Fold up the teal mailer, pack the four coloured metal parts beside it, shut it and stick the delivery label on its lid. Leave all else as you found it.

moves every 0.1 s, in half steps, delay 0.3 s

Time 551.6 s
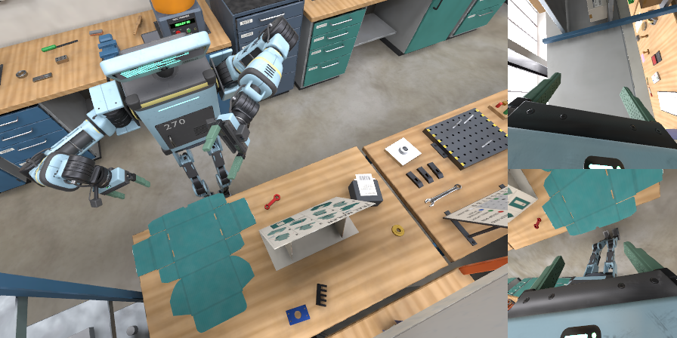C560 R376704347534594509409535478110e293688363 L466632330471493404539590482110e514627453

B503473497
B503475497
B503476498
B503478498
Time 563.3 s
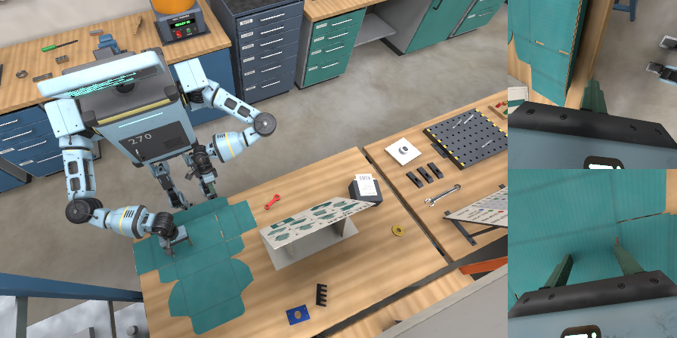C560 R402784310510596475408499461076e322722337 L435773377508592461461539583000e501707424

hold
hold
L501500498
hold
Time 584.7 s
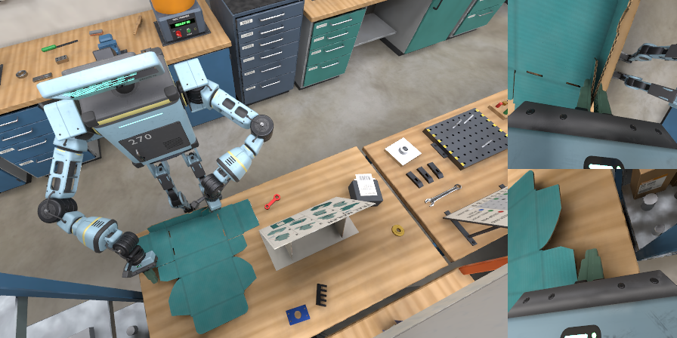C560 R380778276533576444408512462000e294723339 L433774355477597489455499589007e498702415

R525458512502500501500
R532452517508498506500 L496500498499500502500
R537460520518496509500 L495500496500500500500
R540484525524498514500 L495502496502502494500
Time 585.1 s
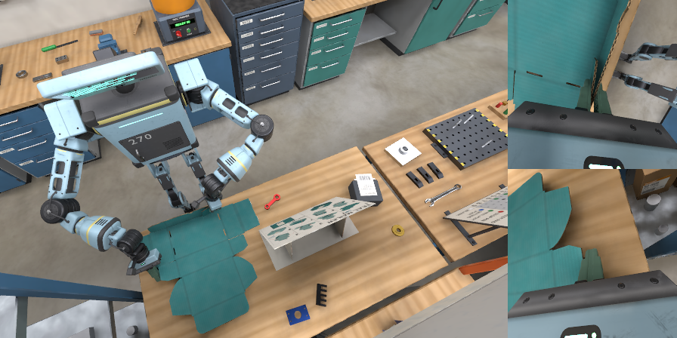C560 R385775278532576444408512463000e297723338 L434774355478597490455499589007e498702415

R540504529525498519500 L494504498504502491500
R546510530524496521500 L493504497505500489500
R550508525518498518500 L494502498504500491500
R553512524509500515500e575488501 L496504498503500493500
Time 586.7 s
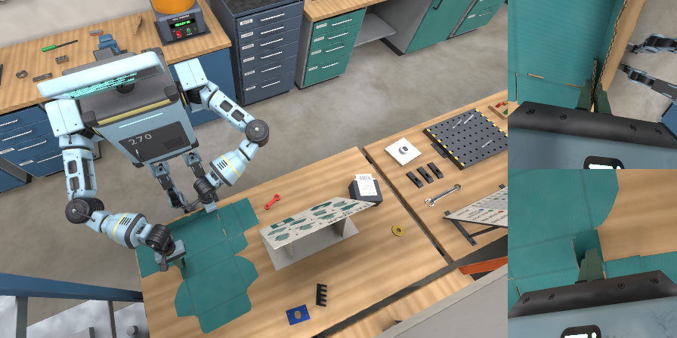C560 R405772290515593466409499458000e326717335 L432775354489599494455501589007e493702408

R458478535499464508500
R465484544499466508500
R468488552499466508500
R472490553499466508500
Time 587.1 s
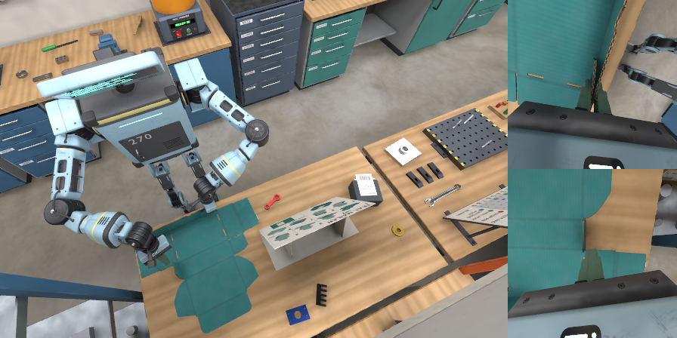C560 R393764293518594470423495436000e312712332 L432776354489599494455501589007e493702409

R472492553498466510500
R472492553498466510500e465484501
R471492555499464508500
R472490553499466508500
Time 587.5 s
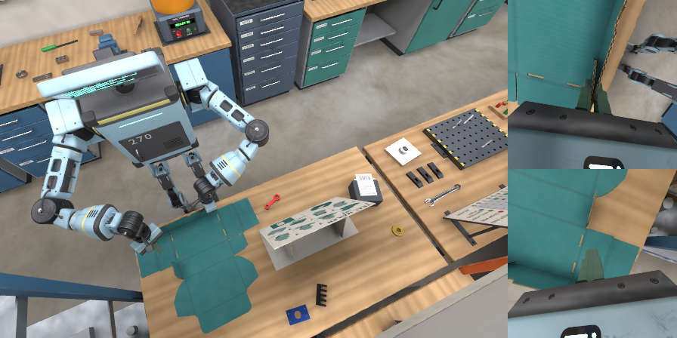C560 R386761305519595474443489419000e301710332 L432776354489599494455501589007e493702409

R472490553499466508500
R472490553497466507500
R469492554497466507500
R471494551498466510500
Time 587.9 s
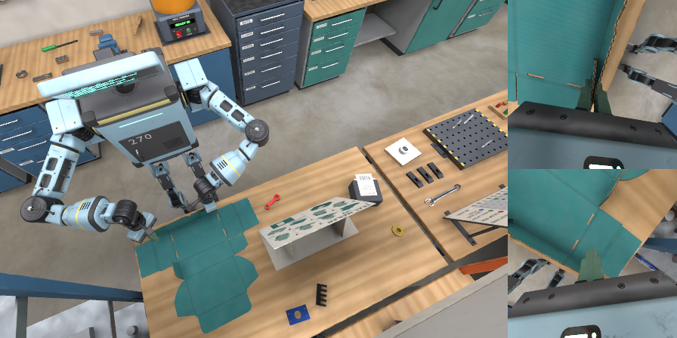C560 R380759317520595477467484407000e294707333 L432776354489599494455501589007e493702409

R471496549498464510500
R476502542501466507500
R480508539504466506500
R482514534506466507500
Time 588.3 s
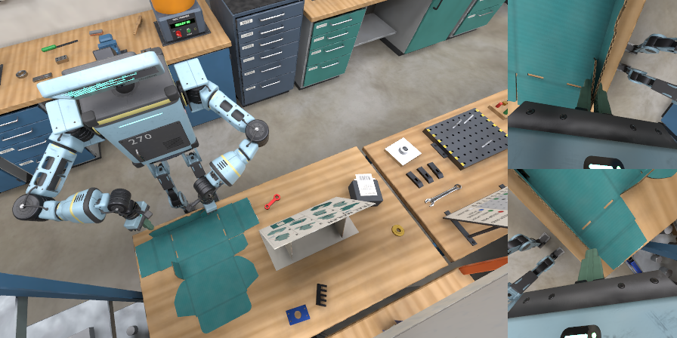C560 R374757328519596480494481402000e288705334 L432776354489599494455501589007e493702409

R483520530503466508500
R488532525504470506500e495502502
R490544520503476503500
R494558510501486503500
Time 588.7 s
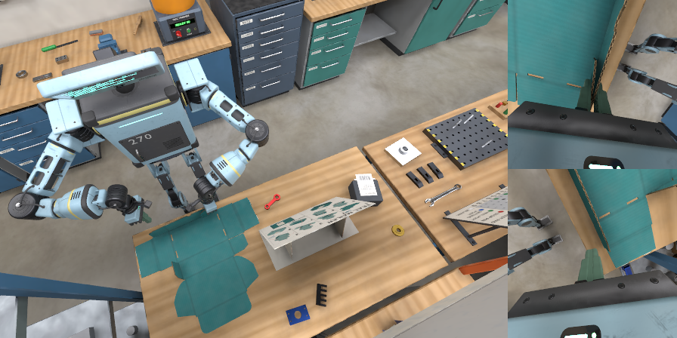C560 R369760337518598488521484404000e283705336 L432776354489599494455501589007e493702409

R496564505
R499542502
hold
R500500500
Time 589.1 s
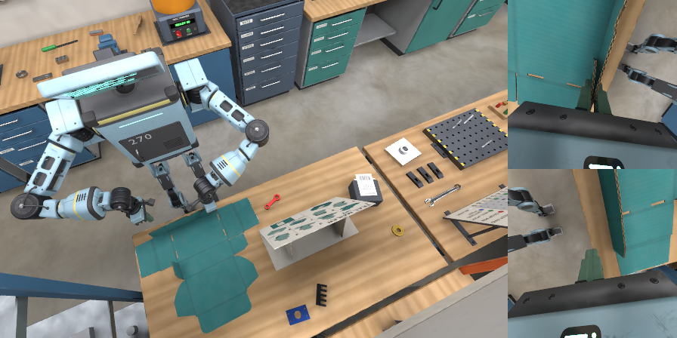C560 R367771340517598492536486408000e282708337 L432776354489599494455501589007e493702408

hold
R501500498500500500519
R505500489504500502500
R508502480507500503536
R512502477507498503500
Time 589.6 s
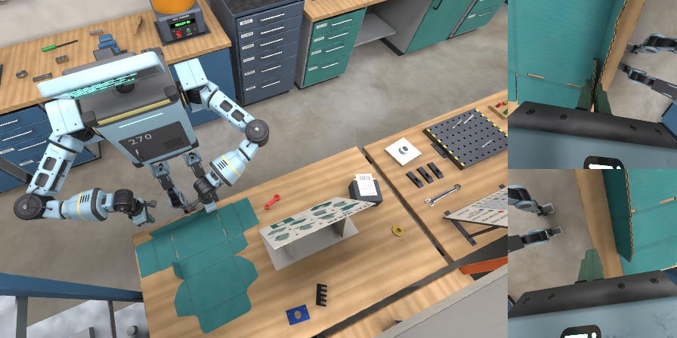C560 R367774340517598491536486408000e283710337 L432775354489599494455501589007e493702408

R510502476507498503526
R511502474507500503500
R510502476507500503524
R510502476507500503500
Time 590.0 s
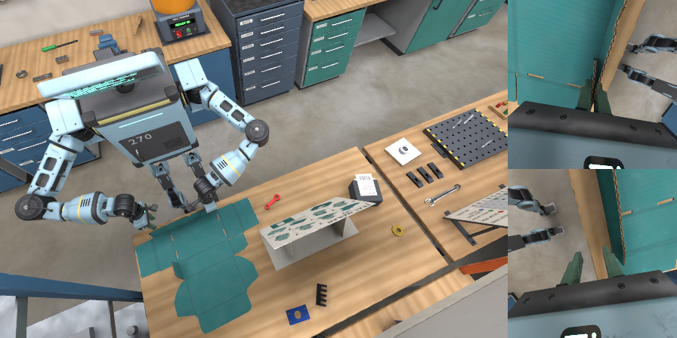C560 R369774337515599496537490407038e285710336 L432776354489599494455501589007e493702408

R512504475507500503510
R523504486506502502500
R539506501503506503500
R552506515501506503500
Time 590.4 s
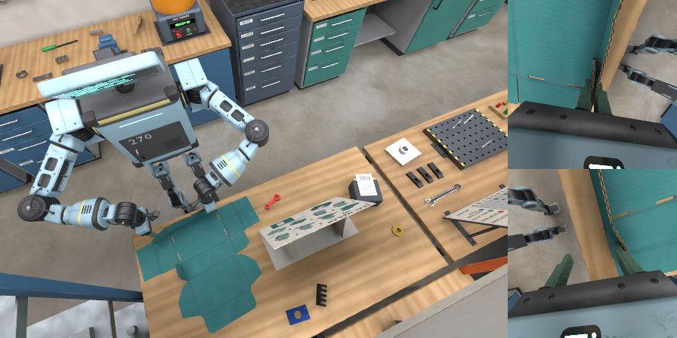C560 R371774332513599502537497407075e288709335 L431775354489599494454501589007e493702408

R560506527502506501500e558508491
R562504528503506499500e561506493
R559498524501506498500
R535500514
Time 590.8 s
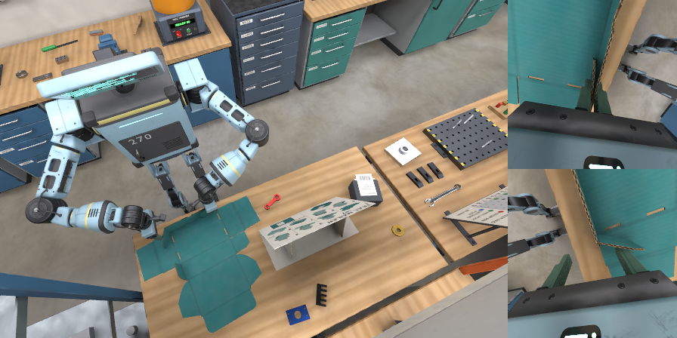C560 R379774331511599503535499406080e297711333 L432776354489599494455500589007e493702409

R513500505500500500500
hold
R500500500500500500484
hold
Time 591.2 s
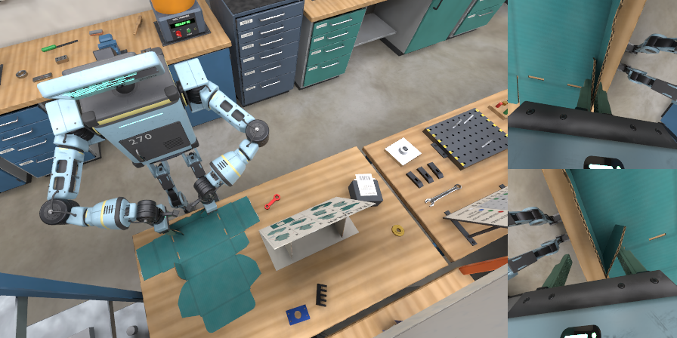C560 R390775336512599503531500405080e308712332 L432776354489599494455501589007e493702408

hold
hold
R498500499500500500483
hold
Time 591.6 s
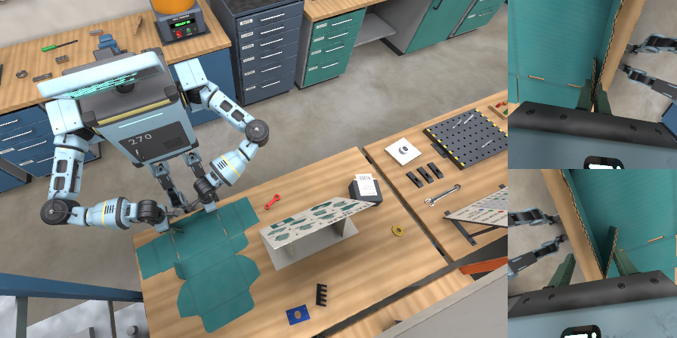C560 R390775335511599503531500405064e308712332 L432776354489599494455501590007e493702408

hold
hold
R500500500500500500484
hold
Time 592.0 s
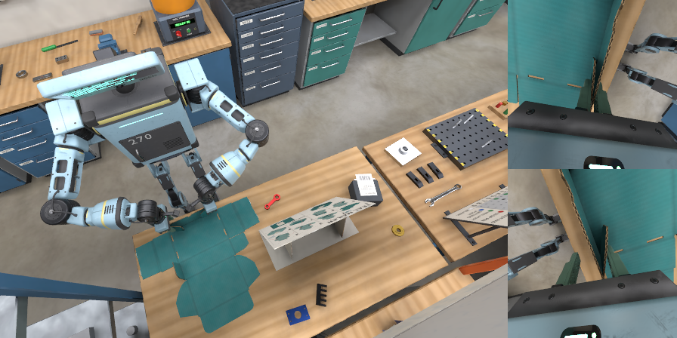C560 R390775335511599503531500405047e308712332 L432776354489599494456501590007e493702408

hold
hold
R500500500502500501484
hold
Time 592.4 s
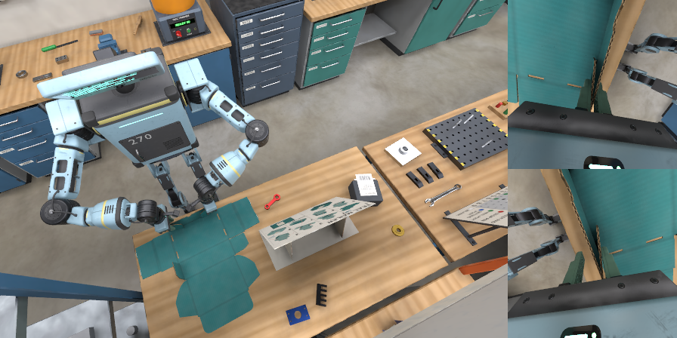C560 R390775335512599503531500405031e308712332 L432776354489599494456501590007e493702408

hold
L500500500
R500500500500500500484 L500500500502498501513
L500498500
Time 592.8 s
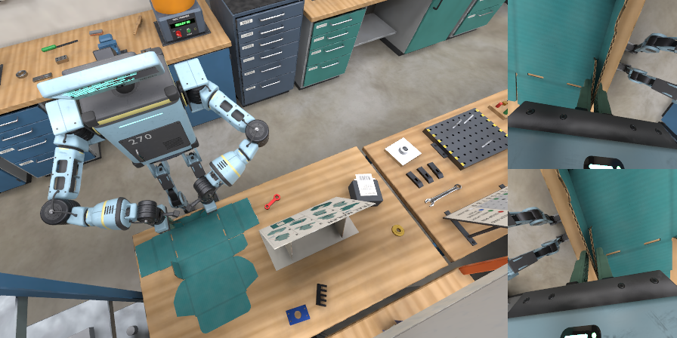C560 R390775335511599504531500405016e308712332 L432776354489599494456501590007e493702408

L500496500
hold
hold
hold
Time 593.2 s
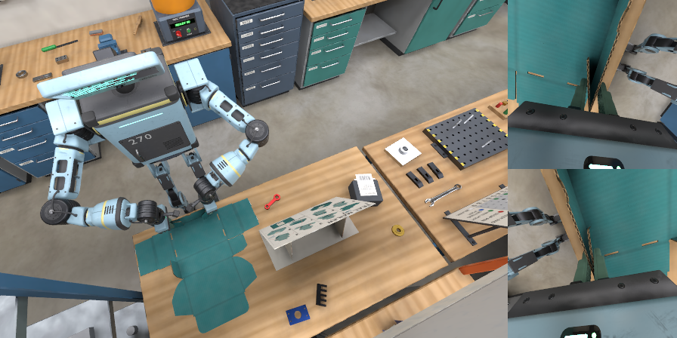C560 R390775335511599504531500405007e308712332 L432775354489599494455500589020e493702408

L516500509500504500516
L533498516500506500533
L540498519500508500500
L538498518500508500534e523486529
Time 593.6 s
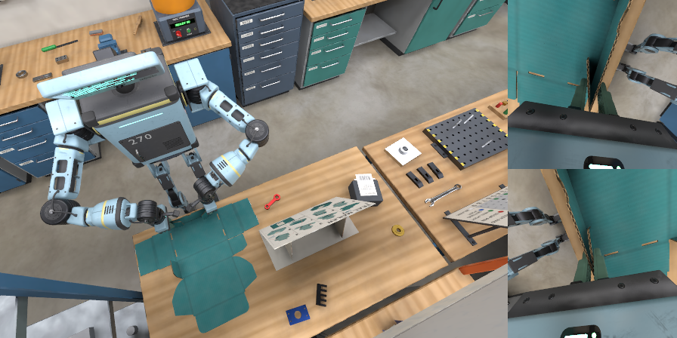C560 R390775335511599504531500405007e308712332 L432775354489599495455500589020e493702408

L538498518500506500500
R500502500501500498500 L537492515500504500495
R499500502502500496500 L530470501497490501500
R497498501502500494500 L521446487493472501486
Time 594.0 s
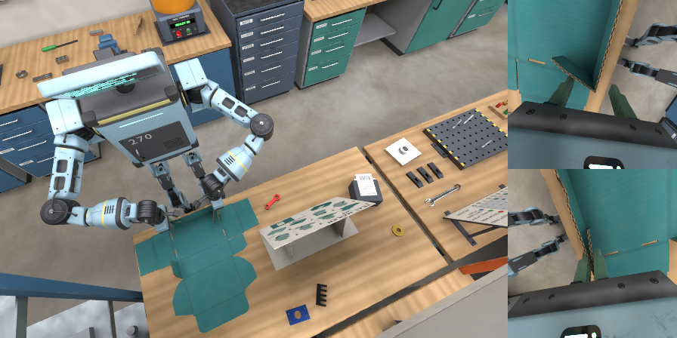C560 R390775335511599504531500405007e308712332 L440774358489599495460500592070e498700414

R498498499502500494500 L517442481492466503500
R498498499502500494500 L517450481492466503493
R500500500502500494500 L520466478493464506500
R500500500 L521480476496464509494
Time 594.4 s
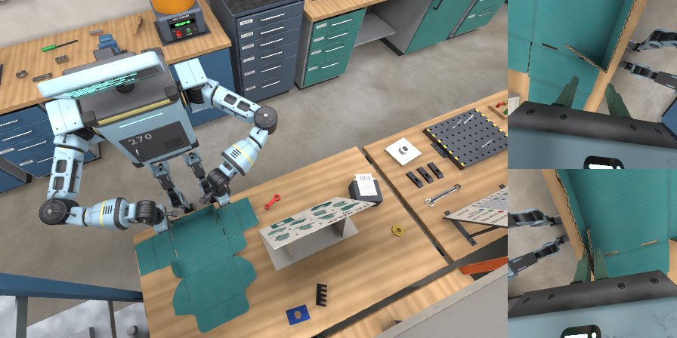C560 R390775335514599504531500405007e307712332 L446766358489599490449503586050e502696420

L523492475498466510500
R500498500503500497500 L524498473496466509494e504498506
L522502472496466509500
R498500499 L522500472496466509493
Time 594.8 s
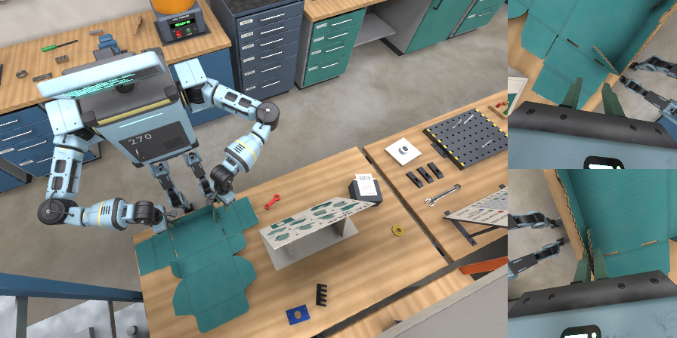C560 R390774335516599505531500405007e305712333 L451760353487598483428502569037e504694423

R500498500501500498500 L524498473495466511500
R500498500 L523500475496466509494
R500500500502500496500 L524502473496464509500
L524500473496466509494
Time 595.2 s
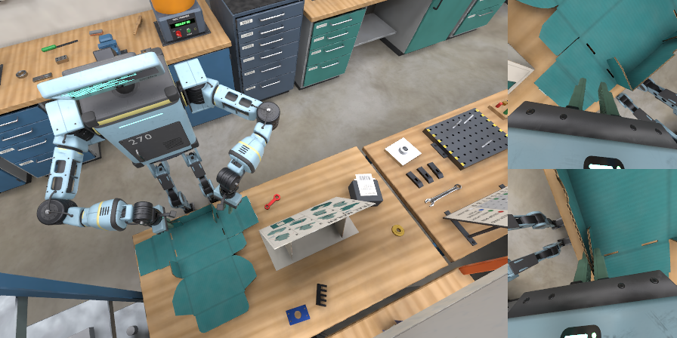C560 R389774335517598506531500405007e304713333 L456760346485596477412498548024e504695424

L524500473496466509500
R500498500 L524500473495466511495
R500498500502500496500 L524500473497466512500
L524500473496466509495e497498497
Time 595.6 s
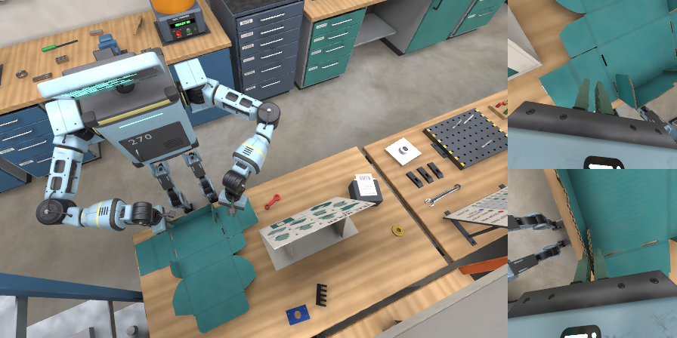C560 R389774335518598506531500405007e303713333 L461760341485594470403492523012e505696425

L527502472496464509500
R498500499503500497500 L533504472494466508500
R498500499504500495500 L537510472493468508500
R498498499502500494500 L541510469488466508500
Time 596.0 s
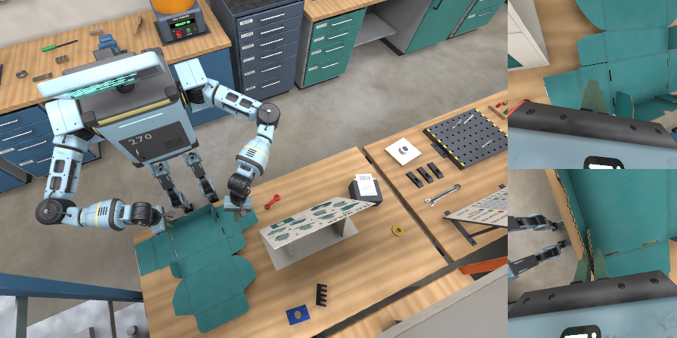C560 R389774335519598506531500405007e302713333 L466760334486592464401484497000e504697425

R498498499502500494500 L541518469488466508500
R498498499502500494500 L538532470489470506500
L527548472492482503500
L515562474
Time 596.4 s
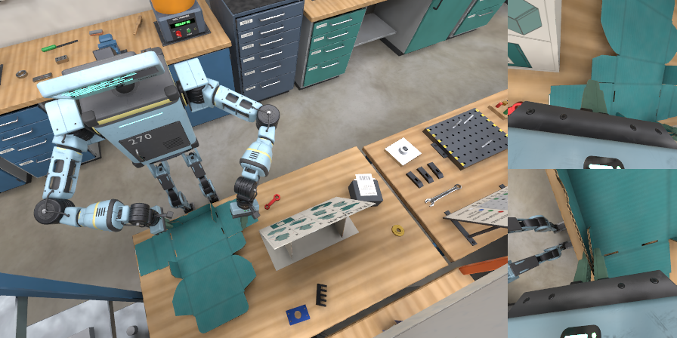C560 R389774335522597508531500405007e301713333 L475762328491589455407476473000e504699425

R500500500503500499500 L505566476e481526473
L496560477
L482536480
L470506483
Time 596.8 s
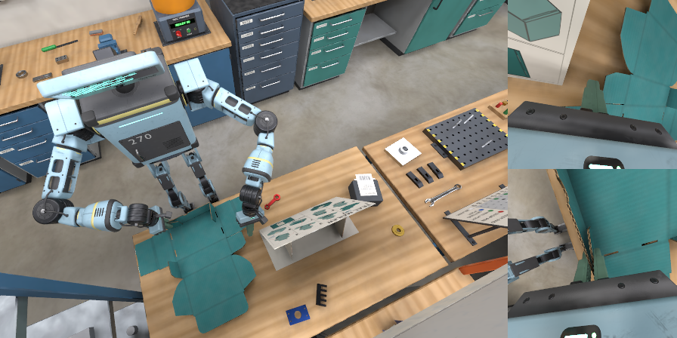C560 R389773335524597508531500405007e300713334 L480773322494587450411472464000e501705423

L469476485
L474458489501500498500
L483468495
L492490499
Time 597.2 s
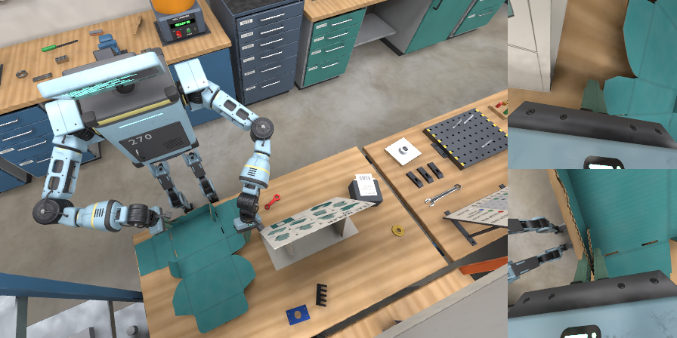C560 R389773335524597509531501405007e300713334 L476779317494586450411473464000e497709417

R504500502
hold
L494496500
R504500502501500498500 L483482495503502499500
R504500502500500500500 L468468489506502496500
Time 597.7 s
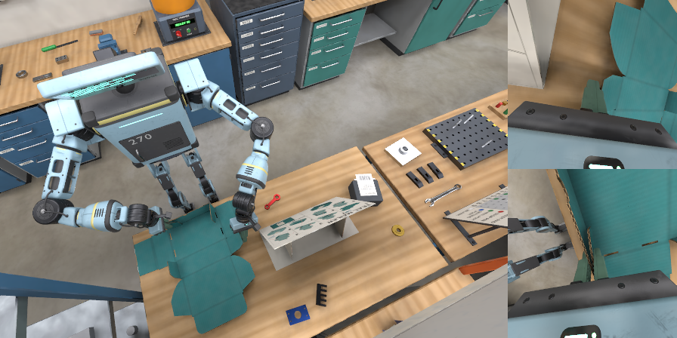C560 R388773335523597509531501405007e300713334 L473774316495587450411473464000e497707416

R506502502498498506500 L454478485510502491500
R507504503496498509500 L447498487515502485500e464484446
R510504502496500509500 L448510485516502483500
R506502502496500509500 L449508481514500482500
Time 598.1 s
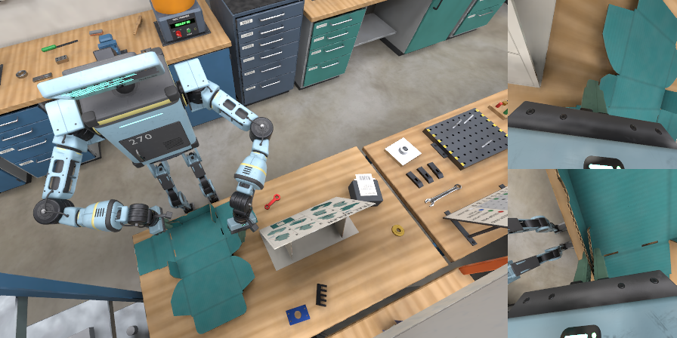C560 R388774335522597508531501405007e300713333 L470770315496588452410475463000e496705414

R504504502498500506500 L452514480511500483500
R502506501498500504500 L452518480509500484500
L456528482505500489500
L457536484502500494500
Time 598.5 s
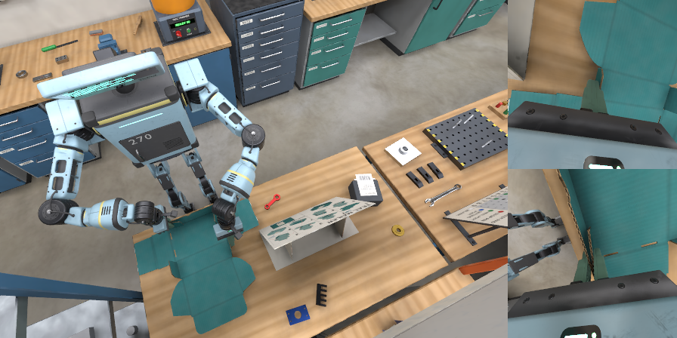C560 R390774335514599505531500405007e306712332 L459771312506592462408491462000e487703402

L468546489
L480542492
L506502502e504494502
L528456511499500502510e535468514
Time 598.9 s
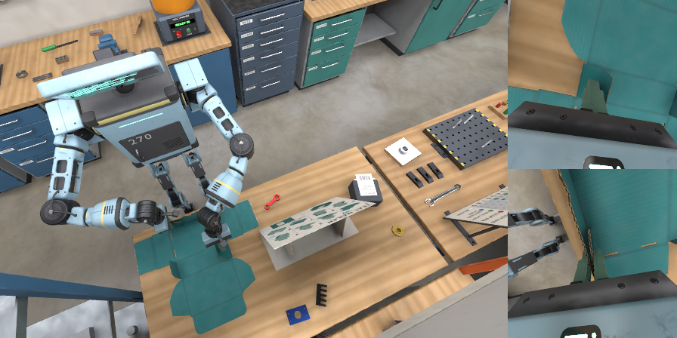C560 R390775335512599504531500405007e307712332 L449776308514593465407500462000e476706394

L543434516496500505508
L544440518498500510514
L539448516503502514500
L527460513511502515513
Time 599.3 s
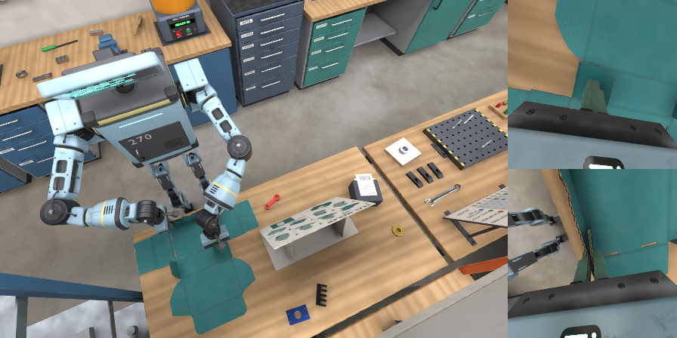C560 R390775335512599504531500405007e307712332 L450777308514593465407500462002e476705394

L517476511520502515500
L508488507527502513511
L503494508531502515500
L503496508531502515511
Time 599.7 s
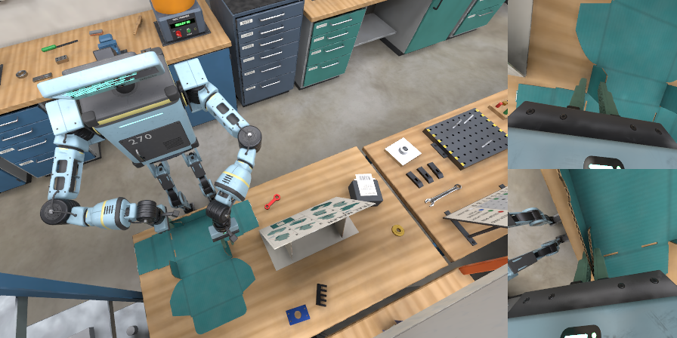C560 R390775335512599504531500405007e307712332 L458766312505594468408492463027e485700400

L503498508531504513500
L501498507528504511500
L498498504517502507500
L499498502506500502500
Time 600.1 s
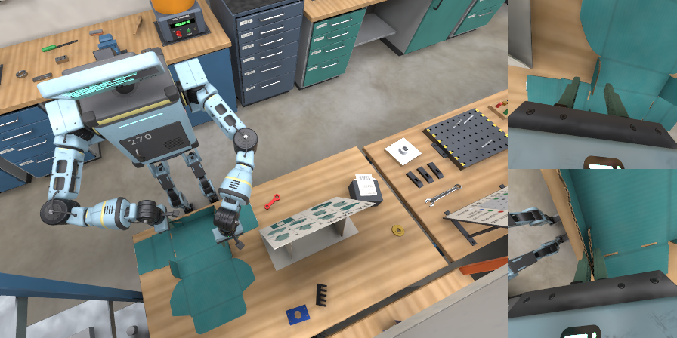C560 R390775335512599504531500405007e307712332 L459764313494599489408490462050e480700395

hold
hold
L496528498500500500495
L493554497500502500486
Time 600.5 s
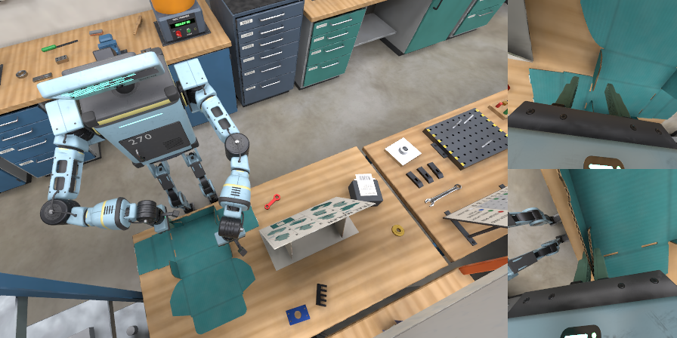C560 R390775335512599504531500405007e307712332 L459763314488599503408490463049e473700390

L490562498
L493556497499502502482
L494548500498502506500e487518499
L497536501495500507479e498514504
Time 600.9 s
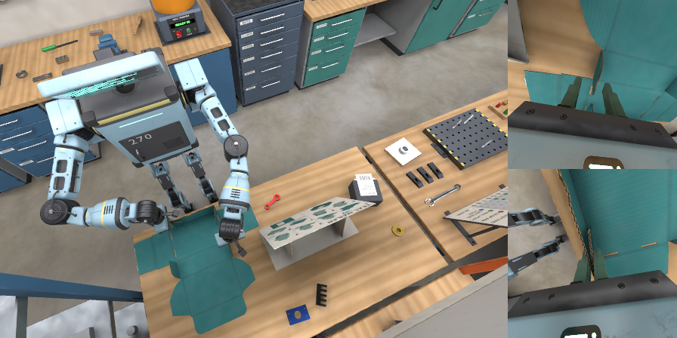C560 R390775335512599504531500405007e307712332 L458769314487599503408489463035e470703389

L502518501494500510500e509512510
L505510504495500511500e513512510
L507512503500500506500e510510506
Le504506502
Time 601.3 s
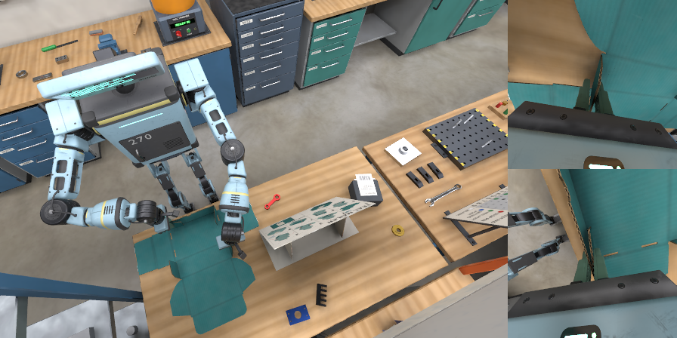C560 R390775335512599504531500405007e307712332 L456779314484599501408485465005e467707389

hold
hold
R486500497501498503510 L507510505496500500500
R475498492501496503528 L507510505488500502500
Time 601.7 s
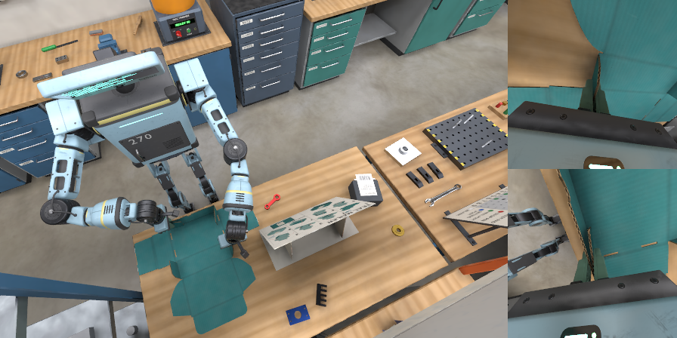C560 R390775335512599503531499405007e307713332 L456779314477597498409478465002e470708390

R470496490502496501500 L507508505485502500500
R471496490501496498525 L507508505485502500500
R471498490500496500500 L507508505486502498500
R472496489500498500521 L505508504485502494500
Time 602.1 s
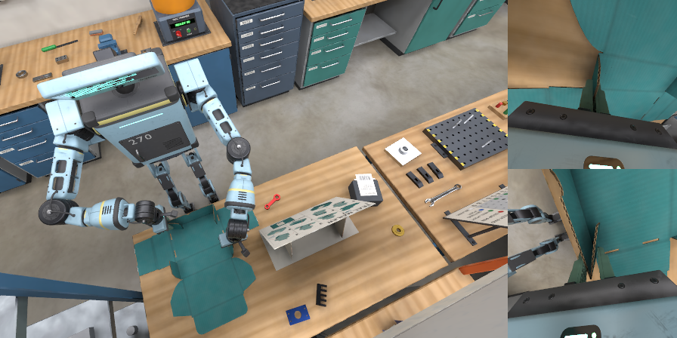C560 R387775335511599503532500405027e305712332 L457779314475597495410474466002e474709393

R472496489500498500500 L505508504484500491500
R474494489 L505508504484500491500
R483478489503512503497e486480498 L505508504486502492500
R492458488504528506493 L505508504487502490500
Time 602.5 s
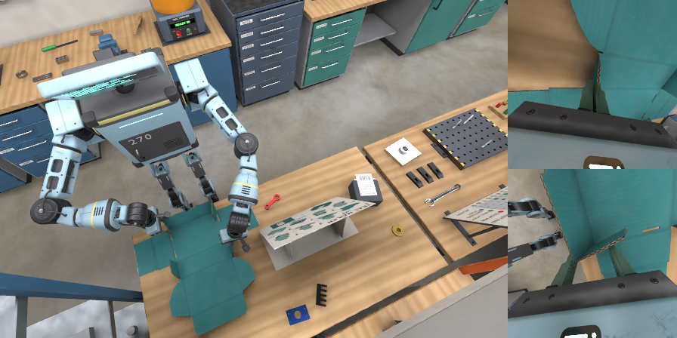C560 R381774333512599504534500406066e298711333 L457778315474595484410470469002e481710399

R495448487506534507500 L505508504487500490500
R496450488506534507497 L505508504486500492500
R498452484506536507500 L505508504484500491500
R501458483506536507500 L505508504487500490500
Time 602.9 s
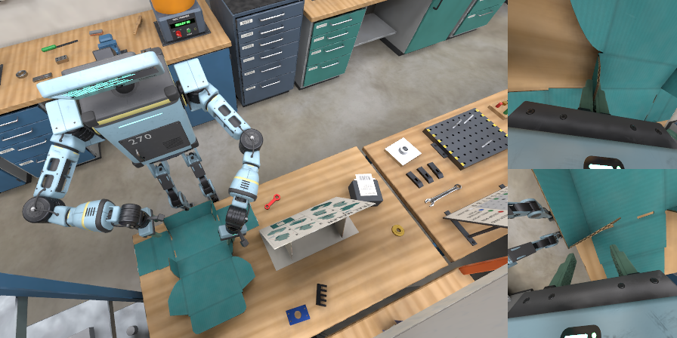C560 R376769330510599504525501403063e295707333 L456777316477594474409470472002e486710404

R507468477506534507500 L505508504487500490500
R512480470505534509500 L503508503486500492500
R518492466505534509500 L505508504486502492500e513498516
R522498463505534509497 L505508504487502490500
